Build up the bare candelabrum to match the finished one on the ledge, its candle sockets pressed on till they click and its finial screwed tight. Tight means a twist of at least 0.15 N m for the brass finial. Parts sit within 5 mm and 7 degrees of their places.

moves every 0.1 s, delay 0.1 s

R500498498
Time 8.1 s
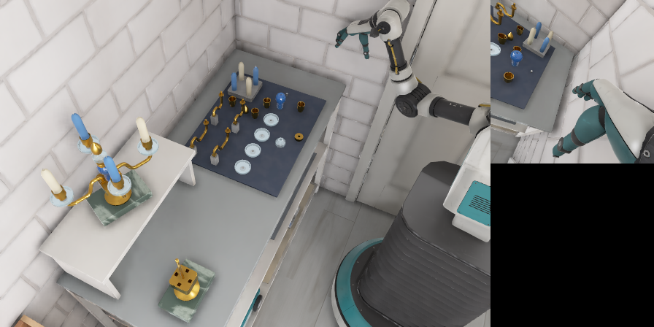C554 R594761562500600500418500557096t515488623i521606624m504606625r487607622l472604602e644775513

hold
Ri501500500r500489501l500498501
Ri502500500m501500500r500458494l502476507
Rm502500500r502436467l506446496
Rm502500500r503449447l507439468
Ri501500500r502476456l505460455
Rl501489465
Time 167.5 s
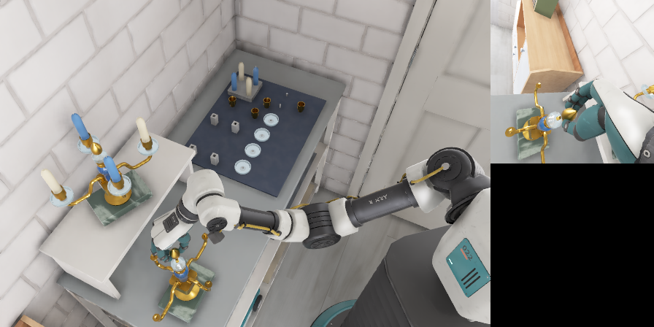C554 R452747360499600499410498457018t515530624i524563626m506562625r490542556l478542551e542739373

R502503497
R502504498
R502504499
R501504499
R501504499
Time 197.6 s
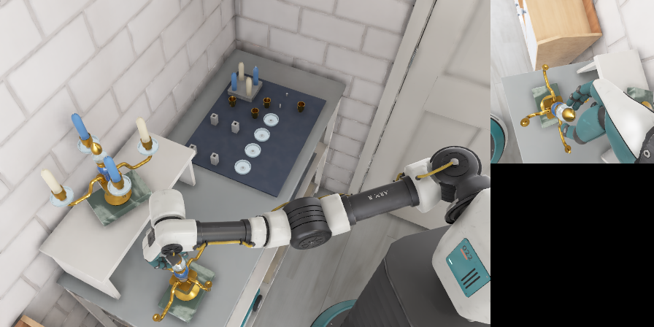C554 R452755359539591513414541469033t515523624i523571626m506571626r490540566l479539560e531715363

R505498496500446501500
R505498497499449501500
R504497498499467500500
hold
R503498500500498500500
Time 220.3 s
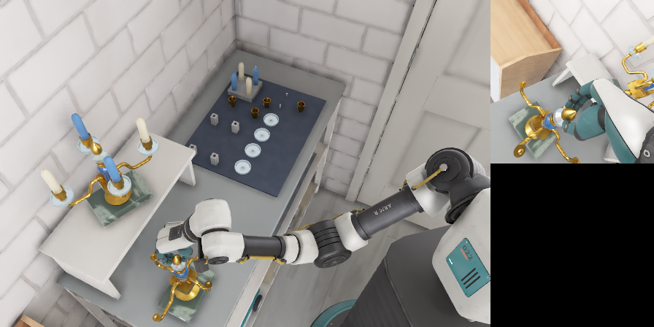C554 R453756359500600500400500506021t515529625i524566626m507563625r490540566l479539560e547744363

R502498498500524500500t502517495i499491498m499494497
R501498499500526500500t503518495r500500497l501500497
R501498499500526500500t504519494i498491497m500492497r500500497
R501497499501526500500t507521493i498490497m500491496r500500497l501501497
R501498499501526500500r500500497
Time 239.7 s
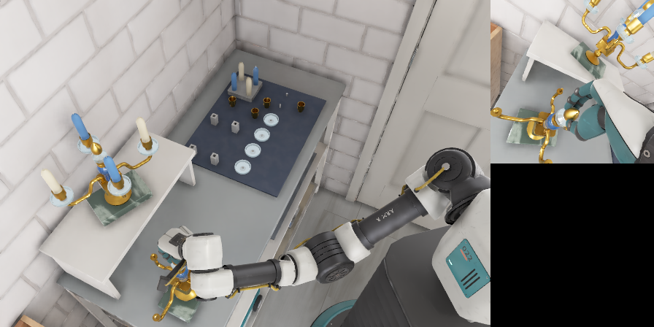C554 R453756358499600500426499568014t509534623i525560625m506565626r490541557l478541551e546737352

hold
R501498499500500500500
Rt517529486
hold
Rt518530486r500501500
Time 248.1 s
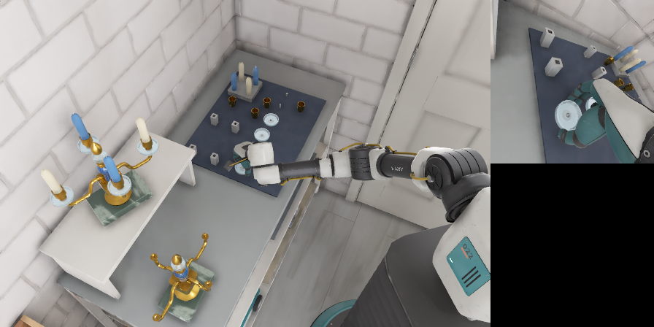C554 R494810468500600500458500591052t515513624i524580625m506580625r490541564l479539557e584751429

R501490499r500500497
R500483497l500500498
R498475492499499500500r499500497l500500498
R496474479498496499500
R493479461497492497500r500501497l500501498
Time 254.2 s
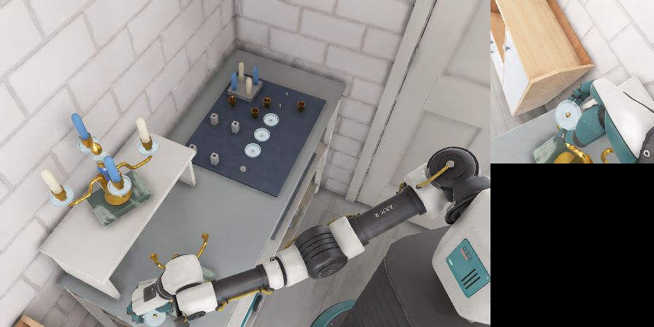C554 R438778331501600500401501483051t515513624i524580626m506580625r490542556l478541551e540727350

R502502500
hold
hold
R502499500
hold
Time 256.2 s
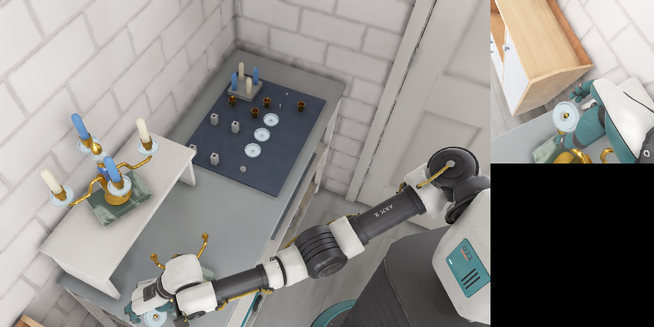C554 R438777331501600500401501483071t515503624i524590625m506590625r490541565l479540557e540727350

R507455508499501499500
R511452515498503499500
R515457527498504499500l501499501
R519466537498505498500
R522481544498506498500
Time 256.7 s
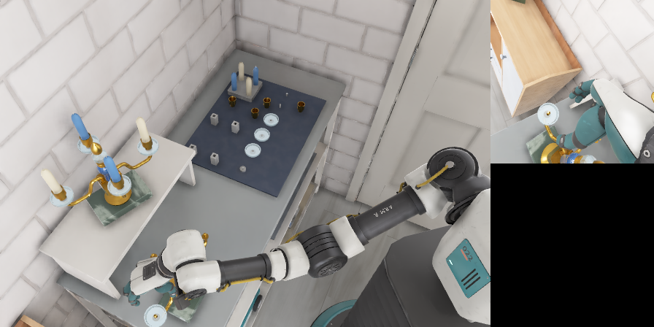C554 R442755338501600497401501487071t515503624i524590625m506590625r490540566l478540559e540730353

R522493547498507498500
R522503548498507498500
R521507545499506498500
R518509537500505499500
R514507527501504499500
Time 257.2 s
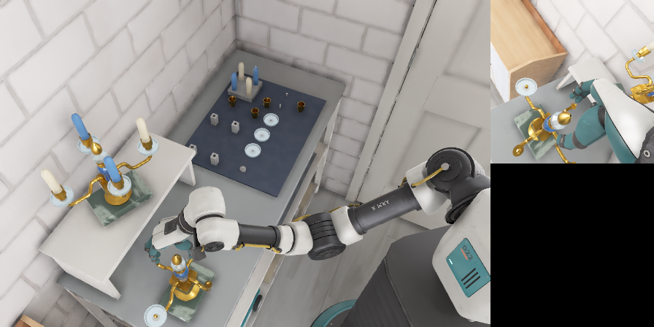C554 R452753362504600494400503498071t515503624i524590625m506590625r490540566l479539560e545742368

R508503513
R503500503
R501499499500500500500
R501498499
B500499499
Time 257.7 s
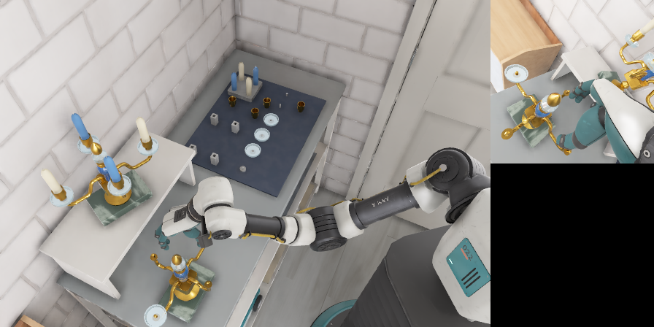C554 R456755369504600494400504501071t515503624i524590625m506590625r490540566l479539560e547745374

B496495494
B490487485
B485478475
B481473468
B480472467
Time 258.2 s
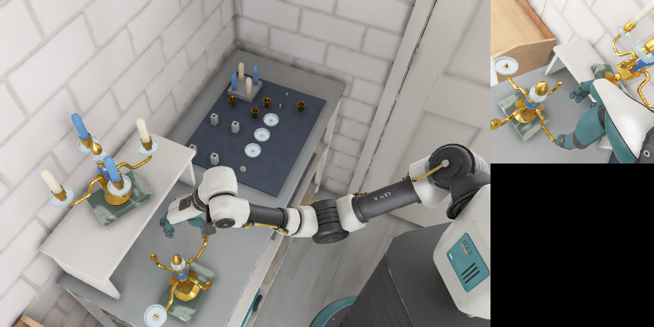C554 R459755380504600494400504506071t515503624i524590625m506590625r490540566l479539560e551745383

B482475470
B487481478
B493490488
hold
hold
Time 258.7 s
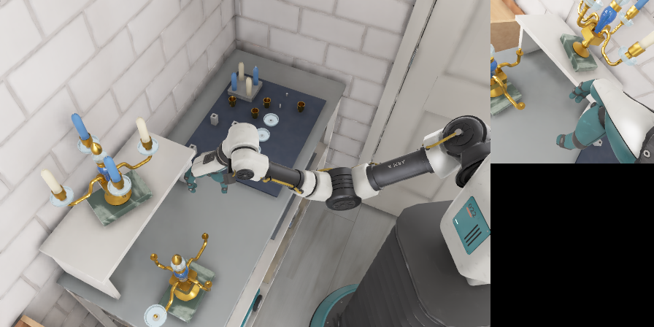C554 R471755411503600493401504515071t515503624i524590625m506590625r490540566l479539560e561745401

hold
hold
hold
hold
hold
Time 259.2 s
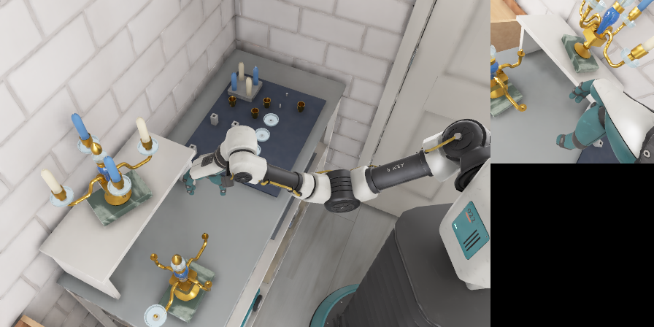C554 R470755409503600493401504515071t515503624i524590625m506590625r490540566l479539560e561745402

hold
hold
hold
R503505509500501500500
R506514519500502500500
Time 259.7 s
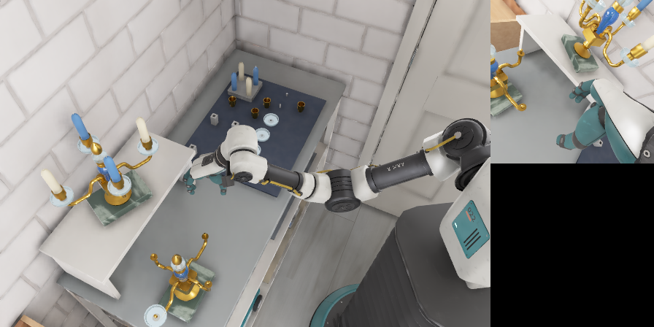C554 R470755409503600493401504515071t515503624i524590625m506590625r490540566l479539560e561745402

R509522530500503500500
R511527536500504500500
R513529540501504500500
R515529542501504500500
R517527543501504501500
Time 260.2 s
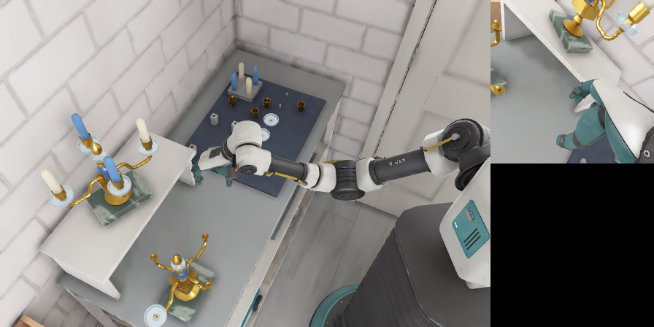C554 R474768425503600494402505520071t515503624i524590625m506590625r490540566l479539560e569751415

R519526544502504501500
R521524544502504500500
R522522544501504500500
R524521546501503500500
R525518546502503501500
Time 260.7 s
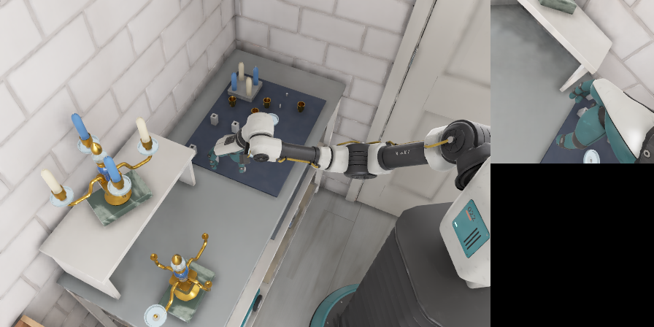C554 R483782449503600496404504527071t515503624i524590625m506590625r490540566l479539560e582753433

R526516546502503501500
R526515545502503501500
R527514546502503501500
R526514544502502501500
R521516536502502501500
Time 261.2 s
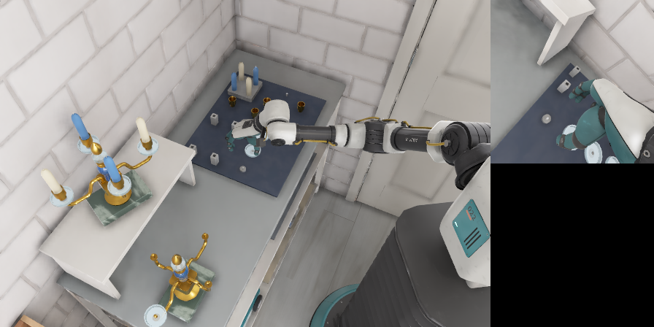C554 R496792474501600498405502532071t515503624i524590625m506590625r490540566l479539560e598748452

R516518527
R509517514501501500500
R503512504
R501506499
R500501499
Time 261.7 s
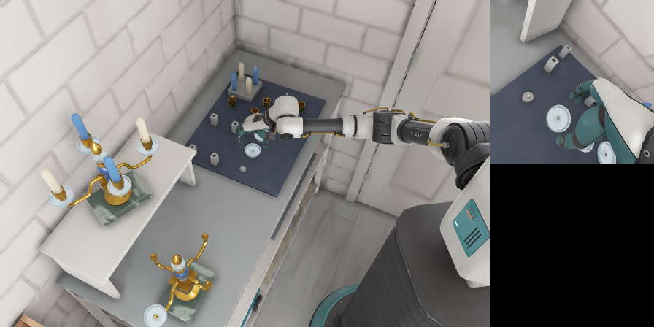C554 R503801487501600500406500534071t515503624i524590625m506590625r490540566l479539560e603745456

R501499499
hold
R501499499
R501504499
R501510498500500501500
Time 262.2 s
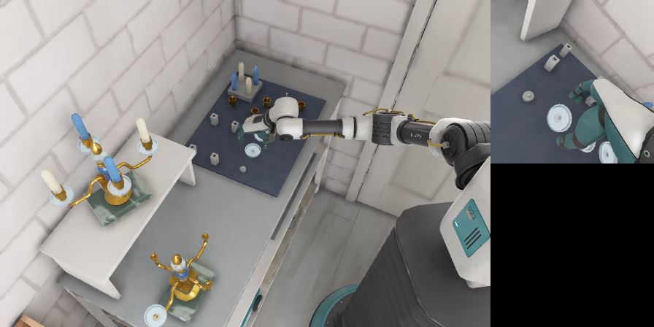C554 R503802487500600501406500534071t515503624i524590625m506590625r490540566l479539560e603746456

R501515498
R500517498
R500514498
R500507499
R501501499
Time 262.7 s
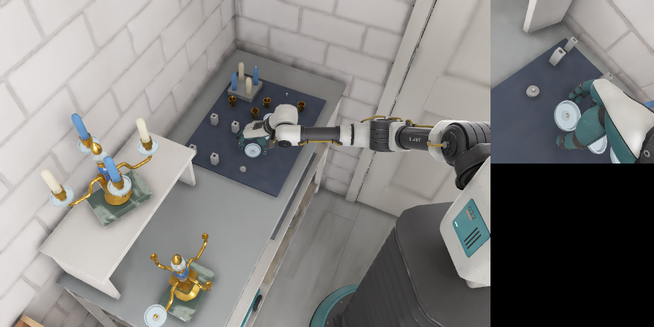C554 R503810486500600500406500534071t515503624i524590625m506590625r490540566l479539560e602749452

R501499499
hold
hold
Rt500505500i500495500m500495500
hold
Ri500495500m500495500
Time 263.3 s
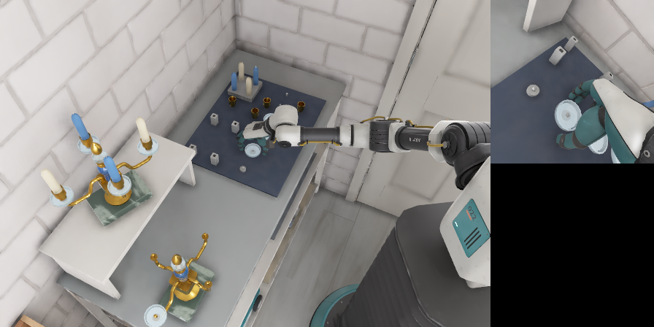C554 R503810486500600500406500534067t515505624i524588625m506587625r490540566l479539560e602749452

Rt500504500i500495500m500495500
Rt500504500i500495500m500495500
Rt500504500i500495500m500495500
Rt500504500i500495500m500495500
Rt500504500i500500499m500499500
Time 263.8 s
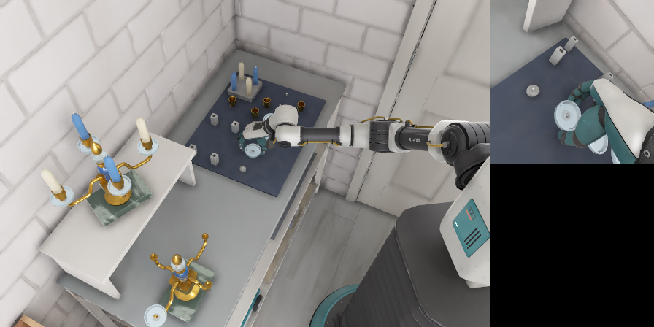C554 R503810486500600500406500534054t515511624i524581626m506580625r490540566l479539560e602749452

Rt500502500i500499500m500499500
Rt501506500i500497500m500497500r500500499l500500498
Rt501510499i499494500m500494499r500500497
Rt501511499l501500497
R501496499t500512498i499493499m500493498r500500497
R501491499t500512499r500500497l501501497
R500483497t500511499
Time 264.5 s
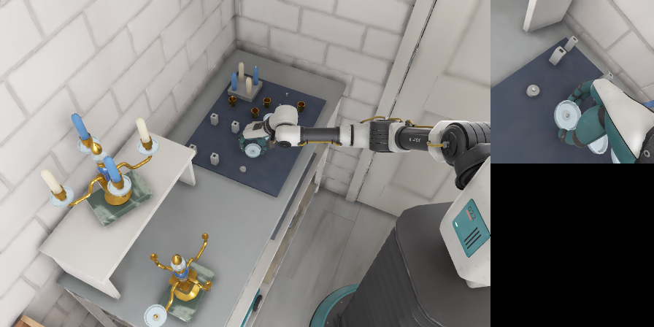C554 R503810486500600500406500534052t515513624i523580625m506580625r490540563l479539557e602749452

R498474493500499499500r500500497l500500498
R493472482499496499500t500512499r500500497l500500498
R486479466498492498500
R480487454498489497500i500494500m500494499r500501498l500501498
R477490450498487497500
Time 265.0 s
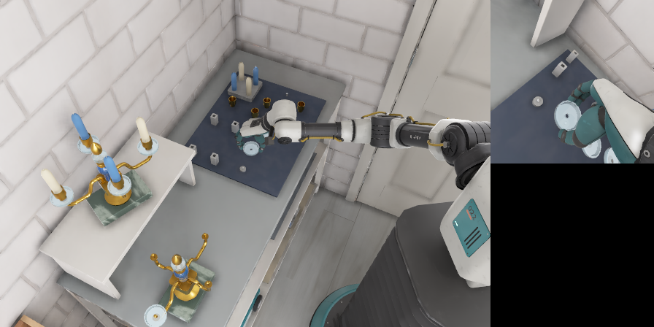C554 R501801481501600500405501531051t515512624i523579625m506579625r490540559l479540554e601748453

R477490450497486498500
R478490452497487498500r500501499l500501499
R479488451498486499500
R480486451498486500500
R481484451498486500500t501512499r499501499l500501499
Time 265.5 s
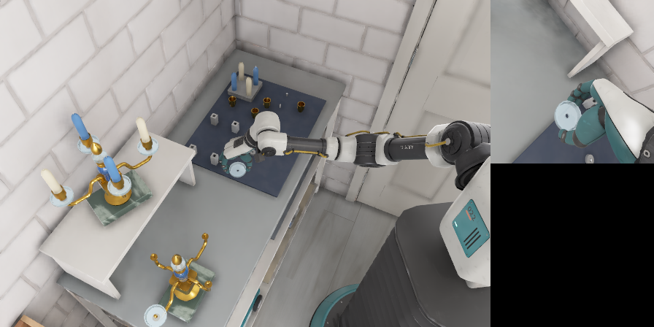C554 R488795453506600496400506504051t514513624i524579626m506579625r490541557l478541552e588753439

R481483452499486500500
R481481451499485501500
R483480452499485502500
R485478453499485502500
R485476452500485502500
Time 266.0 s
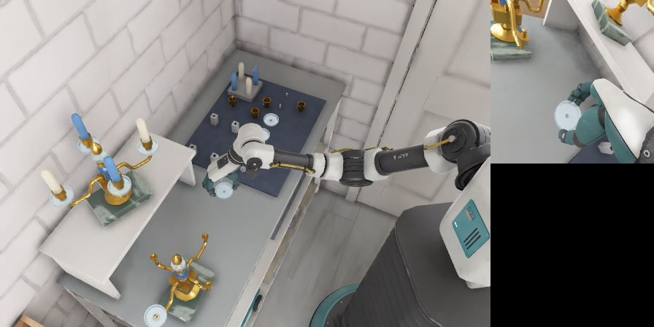C554 R478787428506600495403505478051t515512624i524579626m506579625r490542556l478542551e575753424

R486475453500485503500
R488474452500484503500
R490474453500484503500
R490473453500484504500
R492477456501485504500
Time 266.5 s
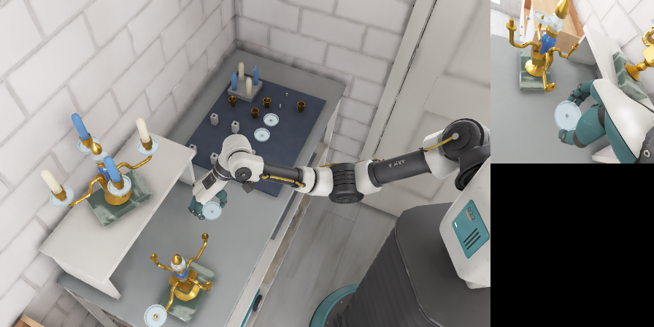C554 R471776405503600497411501454051t515512624i524579626m506579625r490542556l478542551e565748408

R495484464501488503500
R497495476500492502500
R499504489
R501508498
hold
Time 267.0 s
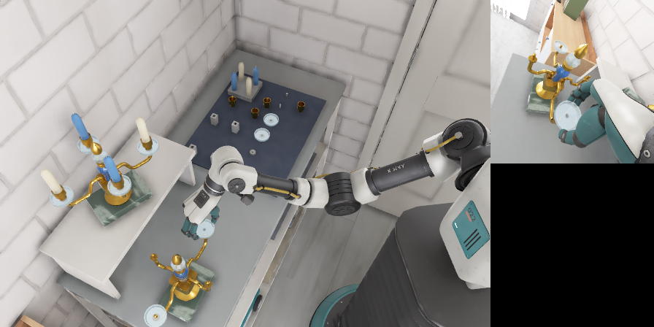C554 R467770387498600498423497436051t515512624i524579626m506579625r490542556l478542551e560745399

hold
hold
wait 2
R502499499
hold
R502498499
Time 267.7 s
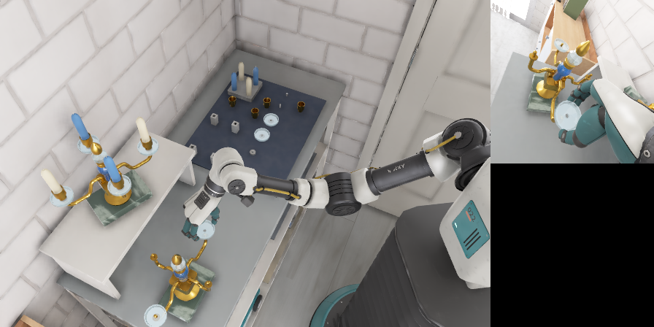C554 R467771388498600497423497436051t515512624i524579626m506579625r490542556l478542551e561745399

hold
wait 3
R500499499t502512499i499494499r500501499
R499501498
R500503498
R501504499
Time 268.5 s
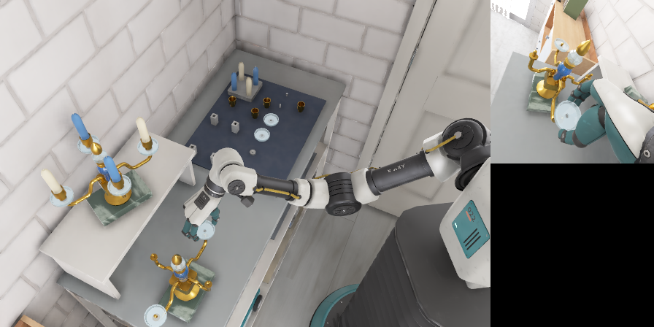C554 R467772388498600497423497436051t515512624i524579625m506579625r490542556l478542551e561745399

R501504499
R501503499
R501502499
R502501499
R502500499
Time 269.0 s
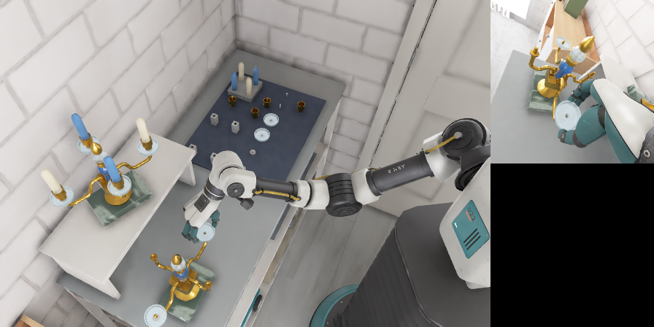C554 R467775387498600497423497436051t516512624i524579625m506579625r490543556l478542551e561746399

R501500499
R501500499
R501501499t500513498
R501502499
R501503499
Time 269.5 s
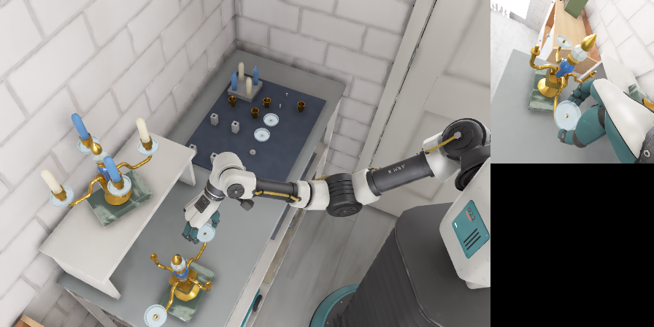C554 R467776387498600497423497436051t516512624i524579625m506579625r490543556l478542551e561746399

R501503499
R501502499
R502502499
R502502499
R501502499
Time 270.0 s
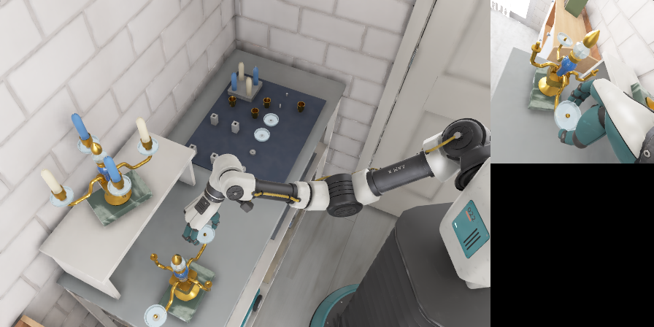C554 R467778387498600497423497436051t515512624i524579625m506579625r490543556l478542551e562746399

R501502499t500512499
hold
hold
hold
Rt500506500i500497500m500497500
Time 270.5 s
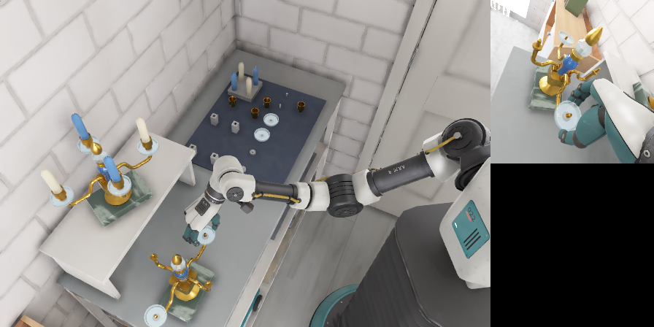C554 R467780387498600497423497436051t515512624i524579625m506579625r490543556l478542551e562747399

R501498499t501500500i500500501m500499500
Rt500498500i500502500m500502500
Rt500496500i500504500m500504500
Rt500491500i500510499m500511500r500499502l500499501
Rt500493500i500509500r500498506l501497503
Rt500496500m500506500r500499504l500498504
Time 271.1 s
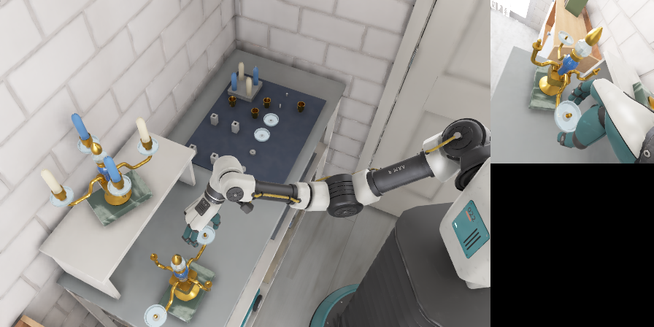C554 R467780387498600497423497436066t515505624i524586625m506587625r490542557l478542551e562747399

Rr500498504l501498506
Rr500499505
Rl501500504
R501494499r500501503
R501487499r500500502l500500502
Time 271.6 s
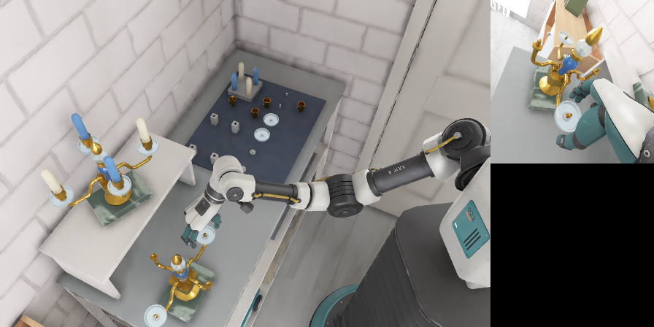C554 R467780387498600497423497436071t515503624i524590625m506590625r490540564l479539558e562747399

R503481505501502500500r500500501
R506478515501505498500r500500501
R510483528500510496500
R513491539499514495500
R515499545499517494500
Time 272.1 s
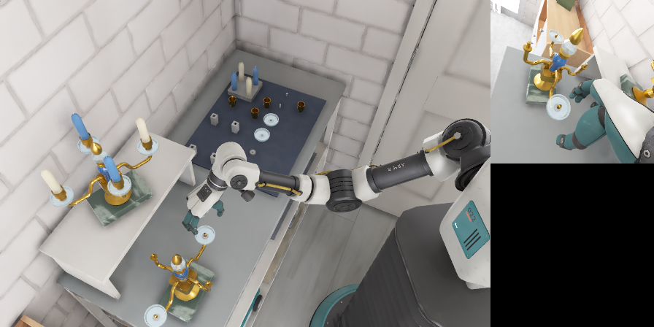C554 R469772396502600498417500444071t515503624i524590625m506590625r490540566l478539560e562746402

R516503547500518493500
R517505545500518494500
R517506543501518495500
R518507542501518495500
R518508543501518495500
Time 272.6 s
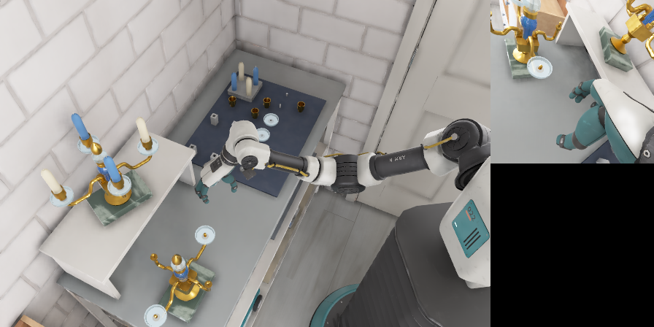C554 R478775420511599495404510474071t515503624i524590625m506590625r490540566l478539560e569750418

R518508542501518496500
R519508542501518497500
R519507541502518497500
R519507541502518498500
R518508541502519499500
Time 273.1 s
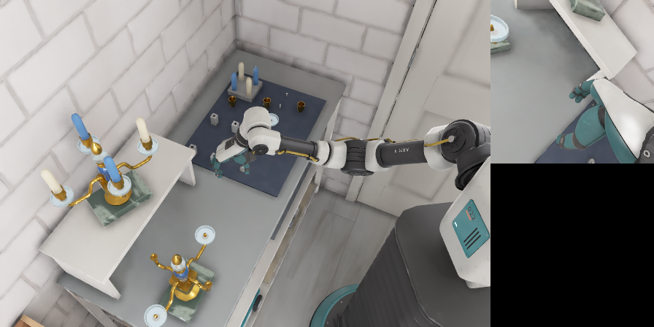C554 R487780443516598493402516507071t515503624i524590625m506590625r490540566l478539560e578751433

R519509543502519499500
R519508543503518500500
R520508544503518500500
R520508544503519501500
R519509544504518502500
